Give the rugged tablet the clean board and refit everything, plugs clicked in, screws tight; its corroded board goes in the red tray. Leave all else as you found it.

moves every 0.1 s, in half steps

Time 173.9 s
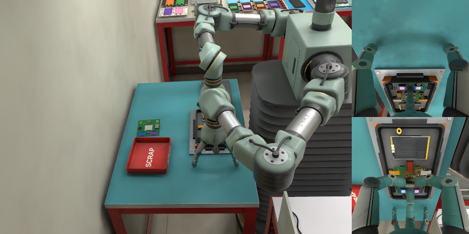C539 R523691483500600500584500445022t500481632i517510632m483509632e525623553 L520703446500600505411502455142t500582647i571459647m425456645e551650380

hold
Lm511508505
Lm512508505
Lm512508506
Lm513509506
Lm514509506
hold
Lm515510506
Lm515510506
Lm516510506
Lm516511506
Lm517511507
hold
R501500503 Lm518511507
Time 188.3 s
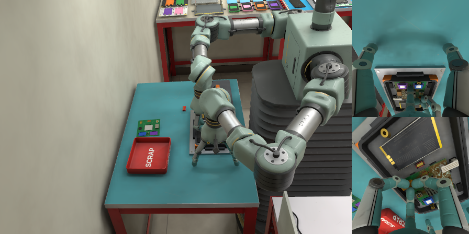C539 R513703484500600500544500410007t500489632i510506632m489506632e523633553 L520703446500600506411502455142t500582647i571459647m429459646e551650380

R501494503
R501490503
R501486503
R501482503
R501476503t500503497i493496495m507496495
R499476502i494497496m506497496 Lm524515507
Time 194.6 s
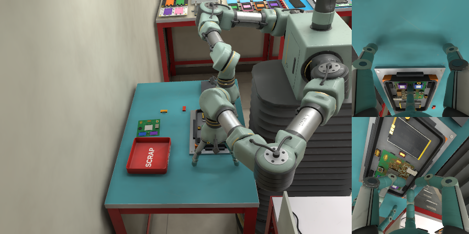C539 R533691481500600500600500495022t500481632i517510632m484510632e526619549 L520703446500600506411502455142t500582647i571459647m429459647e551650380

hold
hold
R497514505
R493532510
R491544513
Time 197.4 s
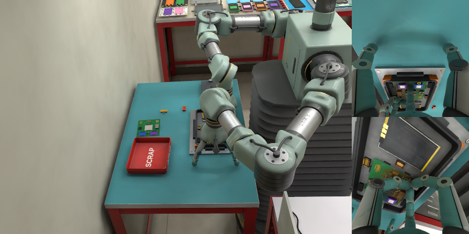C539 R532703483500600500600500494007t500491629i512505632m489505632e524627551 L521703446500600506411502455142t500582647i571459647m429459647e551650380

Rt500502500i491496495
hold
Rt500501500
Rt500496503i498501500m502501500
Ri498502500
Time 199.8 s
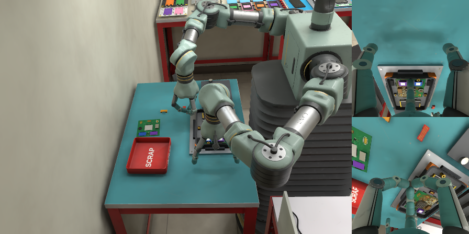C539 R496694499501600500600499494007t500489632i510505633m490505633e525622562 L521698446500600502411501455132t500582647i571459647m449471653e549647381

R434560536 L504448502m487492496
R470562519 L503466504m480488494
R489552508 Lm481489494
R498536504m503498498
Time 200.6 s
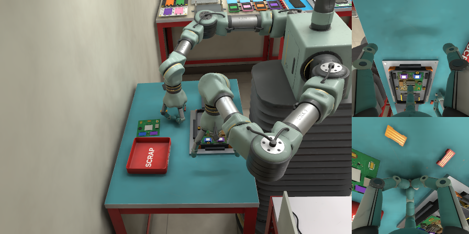C539 R487708503500600500600500494006t500489632i510505633m490505633e523632562 L521692446500600500411500455142t500582647i571459647m429459647e548642382

R504506502
L502498501
Rt500498502i496500498
Rt500498503m504500498
hold
Rt500491503i502503498m499503498
R504508502t500490503m498503498
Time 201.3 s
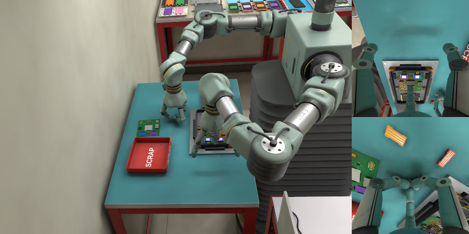C539 R487708503500600500600500494006t500490631i510505632m490505632e523632562 L521692446500600500411500455142t500582647i571459647m429459647e548642382

R504506502t500489504i503504499m497504499
R504502502t500490506i503504501m496504501
R504496502t500498501i503503502
R504488502t500502499m498502502
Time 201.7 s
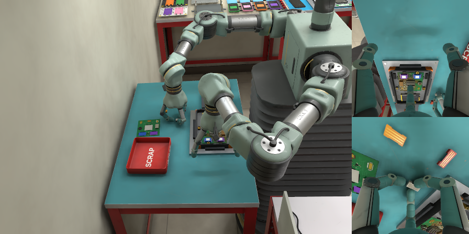C539 R487709503500600500600500494019t500480634i514509631m486509631e523632562 L521692446500600500411500455142t500582647i571459647m429459647e548642382

R504486502i501500501m499500501
Rt500503499i501499501m500499501
Ri500499501
hold
hold
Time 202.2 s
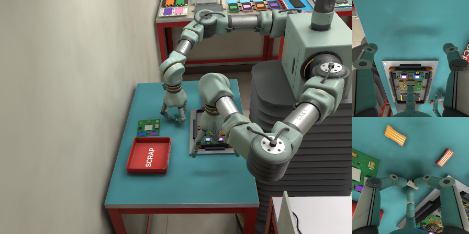C539 R487707503500600500600500494017t500484633i514509633m486509632e523631562 L521692446500600500411500455142t500582647i571459647m429459647e548642382

hold
hold
hold
R504496502
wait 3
R503490504 L502496505499502502500t500495500i497502500m504502500
R503480504 L502496510501504503500t500488500i490506500m510506500
R502468501 L503496515501506503500t500488500i490506500m510505500
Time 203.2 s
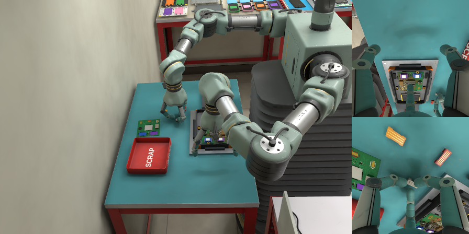C539 R487706503500600500600500494017t500484633i514509633m486509632e523630562 L521692446500600500410500456137t500576647i566461647m434462647e548642382

R502460501 L503496517501508503500t500491499i491506499m509505499
R502452501 L503496521500508504500t500494500i491505500m509505500
R505446503 L502496523500510504500t500495500i490506500m509505500
R514444512500504500500 L502496526500512504500t500495500i490506500m510506500
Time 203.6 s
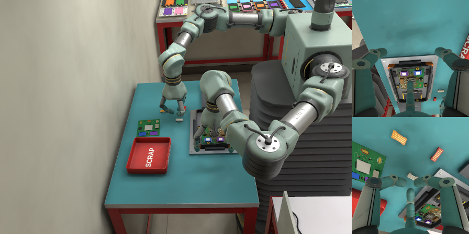C539 R487698503500600500600500494017t500484633i514509633m486509632e524626562 L521691450497600500408498461108t500564647i552470647m447469647e546642384

R524448523500508500500 L502496528500512504500t500494500i490506500m509506500
R534460535500514500500 L502496530499514506500t500493500i490506500m509506500
R543474542500516500500 L502496535499516506500t500492500i490506500m510506500
R548484547500518500500 L501496537499516506500t500491500i490506495m510505496
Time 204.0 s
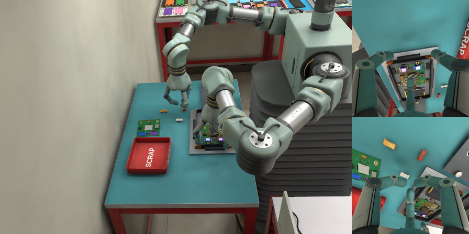C539 R493692509500600500599500487017t500484633i514509633m486509632e525620569 L520691455494600500405495469084t500556647i540477647m459477647e542642387

R550488548500518500500 L501496537499518506500t500491500i490506491m511506492
R550488548500518500500 L501494538499518506500t500491500i489506487m511506488
R551488549500518500500 L502494539498518508500t500489496i494503493m509505490
R551488549501518498500 L502494539498518508500t500488491i496502494m503502494
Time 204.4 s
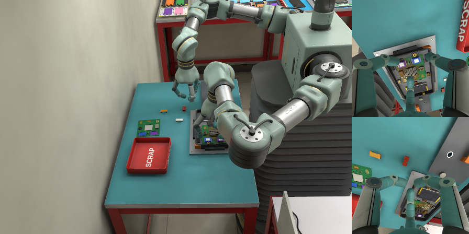C539 R501690517499600500597501476017t500484633i514509633m486509632e528618580 L520691461490600500403490479056t500542644i529483635m472484634e538642392

R551488550501520498500 L502496539498518508500t500488488i498501497m502501497
R549488550501520498500 L502496539499518506500t500490494i498501498m502501498
R550488548498518499500 L502496539499518506500t500495501i494504497m506504497
R550488548498518499500 L501496537499516506500t500501501i499500500m501500500
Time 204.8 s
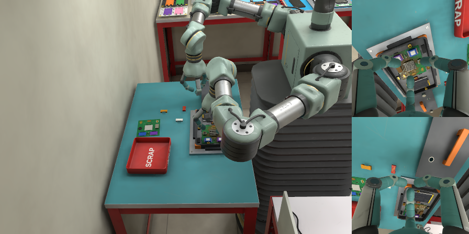C539 R509688525500600500594500465017t500484633i514509633m486509632e531617590 L520691468486599501401487490042t500532638i524486631m476486631e534641397

R550488548500518500500 L501496534498516508500t500500496
R551490549500518500500 L502496530497514505500t500499496i501499501m499499501
R550490548500518500500 L502496528497514505500t500497498i496503498m504503498
R548490547500518500500 L502496526497512505500t500501500i501500500m499500500
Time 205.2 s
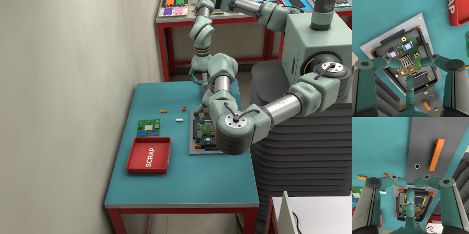C539 R518687533500600500589500455017t500484633i514509633m486509632e535616599 L520690473483599501401483498041t500531634i523486631m476486632e530640402

R543490542501516498500 L502496523500510504500t500499499
R540490536501514498500 L503496520498508504500
R534492531501512498500 L503498515498508504500
R526492524500510500500 L503498513t500500499
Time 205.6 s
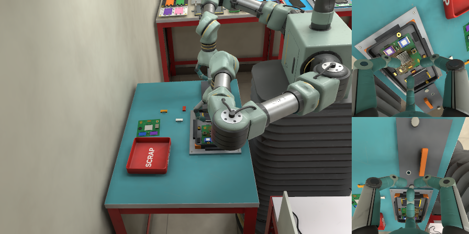C539 R524686540500600500585500448017t500484633i514509633m486509632e540616606 L520690476481598501402481504044t500530633i526485632m474485632e528639406

R520494519500508500500 L502498510499506502500
R514496512 L501496507
hold
hold
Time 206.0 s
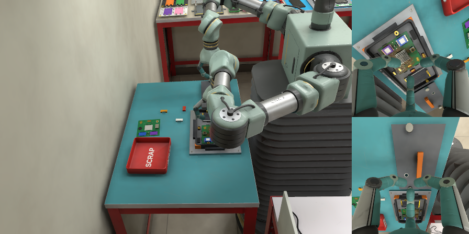C539 R526685542500600500584500445017t500484633i514509633m486509632e541616609 L520690477481598501402481506044t500531633i526485632m474485632e527639407

hold
hold
hold
hold
hold
hold
R501498498 L501498498
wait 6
L500516496
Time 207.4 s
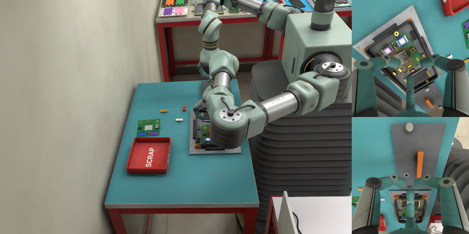C539 R526685541500600500584500446017t500484633i514509633m486509632e541616609 L520690477481598501402481506044t500531633i526485632m474485632e528639407

L497532489
L495546484
L495548484
L497542489
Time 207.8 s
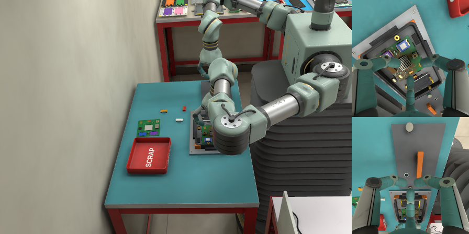C539 R526685541500600500584500446017t500484633i514509633m486509632e541616609 L518697475481598501402481506044t500531633i526485632m474485632e529643405

L501536494
L503526499
L502518501
L502508501
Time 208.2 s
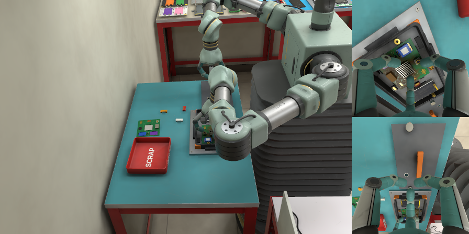C539 R526685541500600500584500446017t500484633i514509633m486509632e541616609 L518702474481598501402481506044t500531633i526485632m474485632e530647404

hold
hold
hold
Lt500497500i496502500m504502500
hold
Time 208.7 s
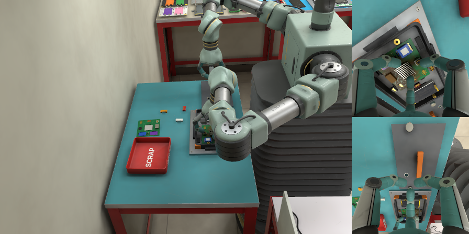C539 R526685541500600500584500446017t500484633i514509633m486509632e541616609 L518703474481598501402480506041t500529632i524486632m476486632e530647404

Lt500495500m504502500
Lt500499500i500501500m501500500
Lt500498499i498501499m503502498
Lt500497498i495503497m505503497
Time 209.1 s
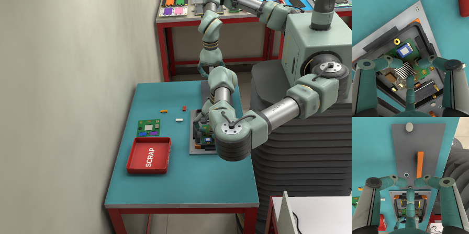C539 R526685541500600500584500446017t500484633i514509633m486509632e541616609 L518703474481598501402481506036t500526632i523487632m477487632e530647404

Lt500496498i494503497m506504497
Lt500496499i493503497m507503497
hold
Lm507502497
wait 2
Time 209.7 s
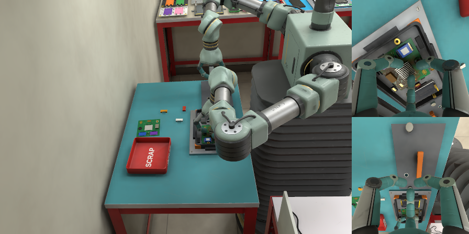C539 R526685541500600500584500446017t500484633i514509633m486509632e541616609 L518703474481598501402481506032t500521631i522488631m477489632e530647404

hold
hold
L502488501
L499478502
L487456504
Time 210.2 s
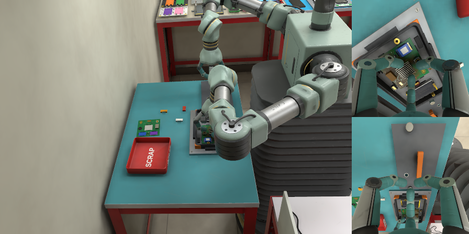C539 R526685541500600500584500446017t500484633i514509633m486509632e541616609 L518702474481598501402481506031t500521631i522489631m477490632e530647404

L465442511
L425448524
L384468538
L358492544
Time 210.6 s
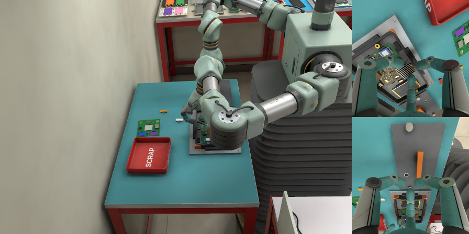C539 R526685541500600500584500446017t500484633i514509633m486509632e541616609 L507694478481598501402481506031t500521631i522489631m477490632e527641408

L357512544
L388538535501500503500
L428560522
L466564510
